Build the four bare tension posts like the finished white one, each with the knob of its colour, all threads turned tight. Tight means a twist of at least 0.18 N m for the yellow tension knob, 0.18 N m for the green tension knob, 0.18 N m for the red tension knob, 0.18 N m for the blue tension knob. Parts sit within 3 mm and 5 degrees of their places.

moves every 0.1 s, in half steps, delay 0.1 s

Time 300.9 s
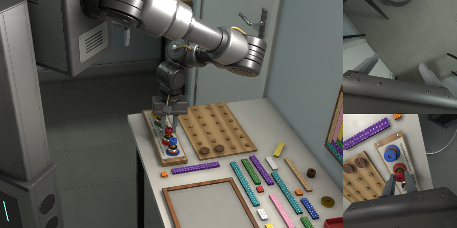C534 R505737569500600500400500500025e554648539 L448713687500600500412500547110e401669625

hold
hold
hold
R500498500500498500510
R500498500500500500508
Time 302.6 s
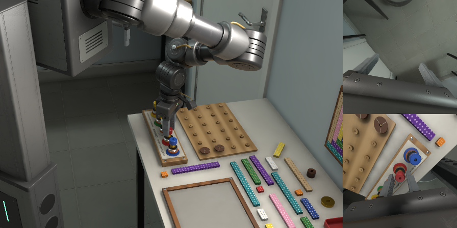C534 R505737569500600500467500406033e555644542 L448713687500600500412500547110e401669625

R498500500500380500500
R498500500500382500500e501488512
R500500500500382500500
R502498500500380500500
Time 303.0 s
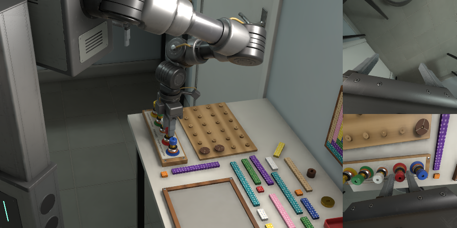C534 R505737569500600500548500412033e555642545 L448713687500600500412500547110e401669625

R500500500500378502500e503484512
R500498500500382502500
R500500500500380500500
R500500500500380500500
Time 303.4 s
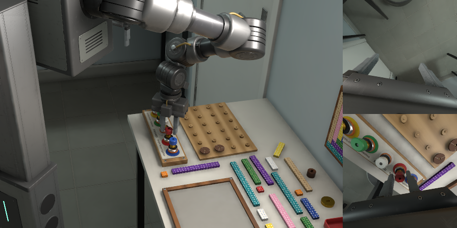C534 R505737569500600500597500477033e556639547 L448713687500600500412500547110e401669625

R498500500500380500500e499486516
R498498498500380500500
R500498500500382500500
R500500500500382502500
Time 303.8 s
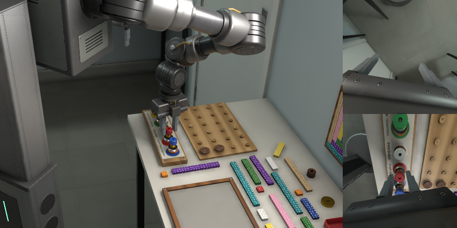C534 R505737569500600500582500557033e556636550 L448713687500600500412500547110e401668625

R500500500500380502500e499484516
R500500500500380500500
R500498500500404500500
R500498500500450500500
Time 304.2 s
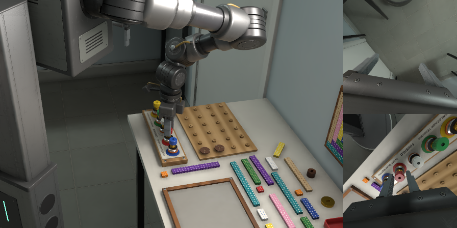C534 R505737569500600500512500599033e555633553 L448713687500600500412500547110e401669625

hold
hold
hold
R500500500500500500467
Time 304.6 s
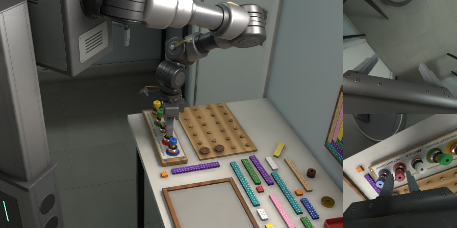C534 R505736569500600500490500600033e555633554 L448713687500600500412500547110e401669625

hold
hold
hold
hold
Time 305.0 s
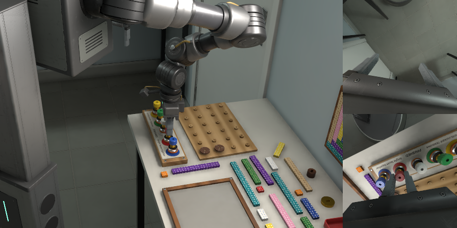C534 R505736569500600500490500600025e555633554 L448713687500600500412500547110e401669625

hold
R500500500500526500500
R500500500500570500500
R500500500500606500500
R500500500500616500500e501512488
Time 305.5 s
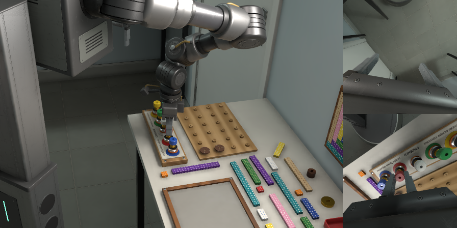C534 R505736569500600500512500599024e556634553 L448713687500600500412500547110e401669625

R500500502500620500500
R500500502500618500500
R500500502500618500500
R500500502500622500500
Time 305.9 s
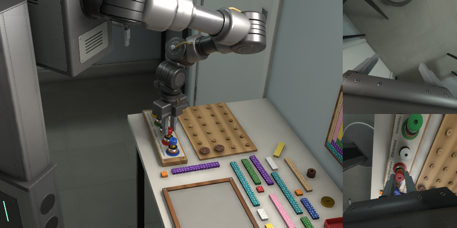C534 R505736569500600500580500560024e556636550 L448713687500600500412500547110e401669625

R500500502500622500500e500508490
R500500502500620500500
R500500502500620500500
R502500502500620500500
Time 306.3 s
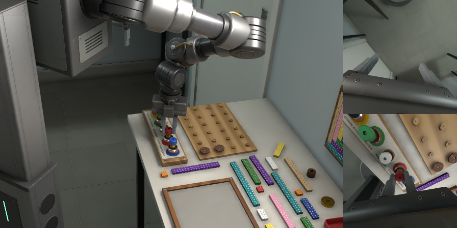C534 R505737569500600500595500470024e556640547 L448713687500600500412500547110e401668625

R502500502500620500500
R502500502500620500500e501508488
R502500502500622500500
R502500502500620500500
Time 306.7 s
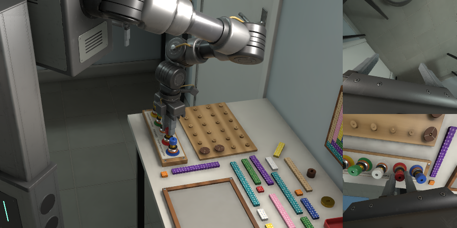C534 R505737569500600500551500414024e555642545 L448713687500600500412500547110e401668625

R502500502500620500500
R502500500500622500500e500508490
R502500500500620500500
R502500500500618498500
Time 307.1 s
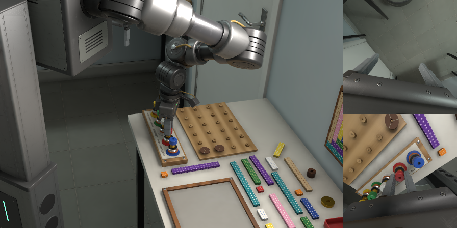C534 R505737569500600500469500405024e555644542 L448713687500600500412500547110e401668625

R502500500500620498500
R502500500500620498500
R502500500500620500500
R502500500500620500500e498508492
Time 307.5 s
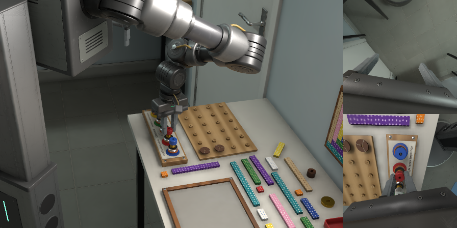C534 R505737569500600500409500459024e555647540 L448713687500600500412500547110e401669625

R502500498500596498500
R502500498500550500500
hold
hold
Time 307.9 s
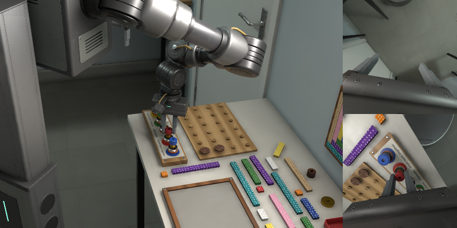C534 R505737569500600500402500521024e554648538 L448713687500600500412500547110e401669625

R500500498500500500510
R500500498500500500509
hold
R500500500
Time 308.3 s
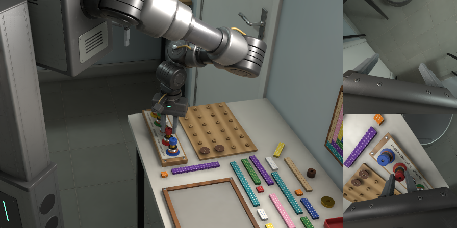C534 R505737569500600500403500522034e554648538 L448713687500600500412500547110e401669625

R500500502500492500500
R500500502500452500500
R498500500500410500500
R498500500500386500500e501488514
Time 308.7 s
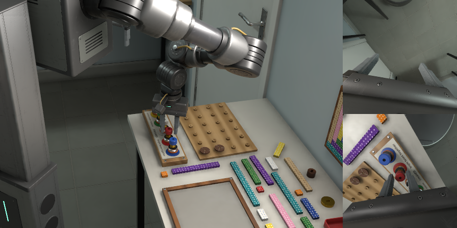C534 R505737569500600500400500510033e555648538 L448713687500600500412500547110e401669625

R500500500500380500500
R500500500500380500500
R500500498500382500500
R500500498500378500500e503486512
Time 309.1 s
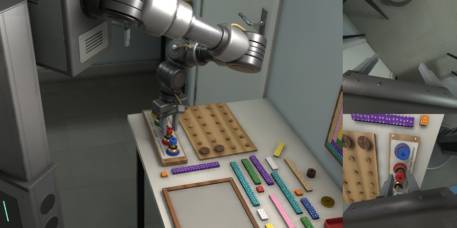C534 R505737569500600500424500435033e555646541 L448713687500600500412500547110e401669625

R500498500500380500500
R500498502500380500500
R498500500500380500500
R500500500502380500500e504486510
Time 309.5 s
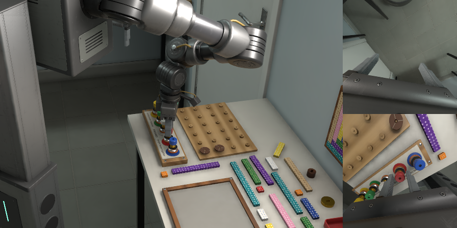C534 R505737569500600500498500400033e555643543 L448713687500600500412500547110e401668625

R500500500500380500500
R500500500500380500500
R498500500500380502500
R500500500500378502500e501486512
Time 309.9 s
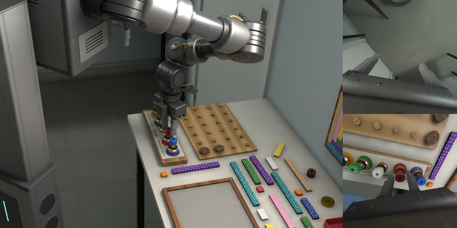C534 R505737569500600500572500431033e555641546 L448713687500600500412500547110e401669625

R500498500500380500500
R500500500500380500500
R500500500500380500500
R500500500500380500500e501484514
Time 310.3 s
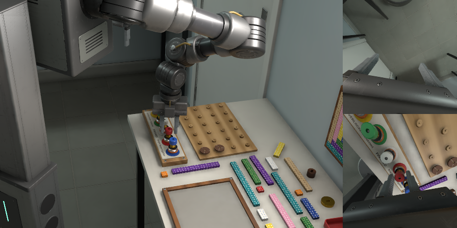C534 R505737569500600500598500519033e556638549 L448713687500600500412500547110e401669625

R500500500500380500500
R500500500500378500500
R500500498500382502500
R498498500500380502500e499482518
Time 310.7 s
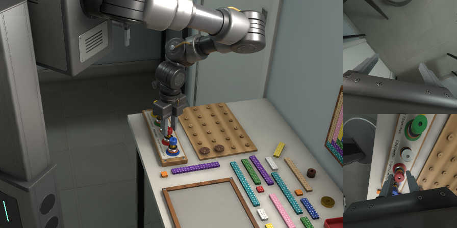C534 R505737569501600500552500585033e555635552 L448713687500600500412500547110e401668625

R500500500500386500500
R498500500500424500500
hold
hold
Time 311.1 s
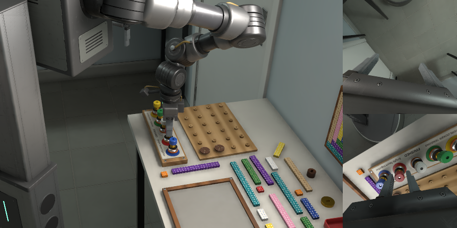C534 R505737569500600500492500600033e555633554 L448713687500600500412500547110e401669625

R500500498500500500500
hold
R500500500
R500500500500500500467
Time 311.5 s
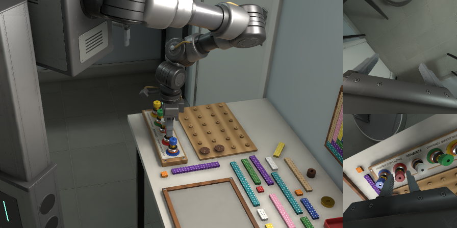C534 R505737569500600500490500600033e555633554 L448713687500600500412500547110e401669625

hold
hold
hold
R500500500500524500500
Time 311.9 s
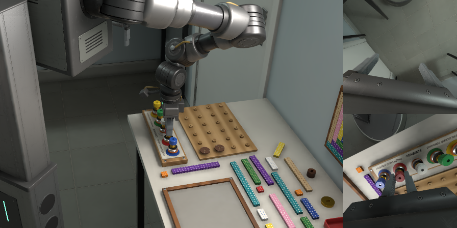C534 R505737569500600500490500600025e555633554 L448713687500600500412500547110e401669625

R500500500500568500500
R500500500500602500500
R500500500500612500500
R500500500500614500500e501510488
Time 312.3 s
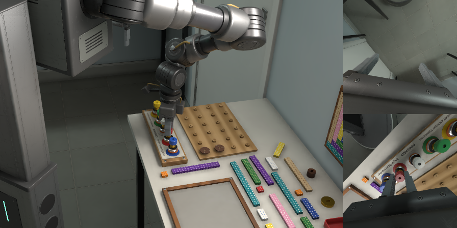C534 R505737569500600500529500596025e556635552 L448713687500600500412500547110e401669625

R500500500500614500500
R500500500500614500500
R500500500500616500500
R500500500500616500500
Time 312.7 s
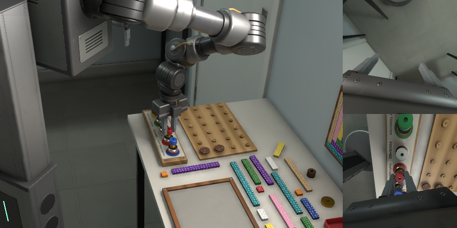C534 R505737569500600500589500546025e556637549 L448713687500600500412500547110e401668625

R500500500500614500500e500508492
R500500500500614500500
R500500500500614500500
R502500500500616500500
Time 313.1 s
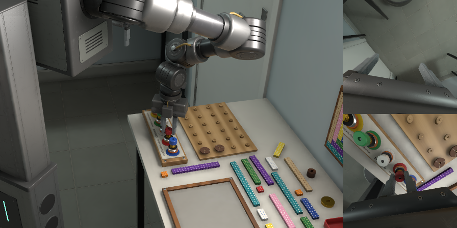C534 R505737569500600500595500468025e556639547 L448713687500600500412500547110e401669625

R502500500500614500500
R502500500500614500500
R502500500500616500500e498508492
R502500500498614500500
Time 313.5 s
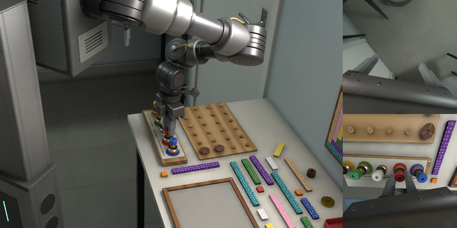C534 R505737569500600500543500410025e556642544 L448713687500600500412500547110e401669625

R502500500498614500500
R502500500500616500500
R502500500500616500500
R502500500500616500500e498508492
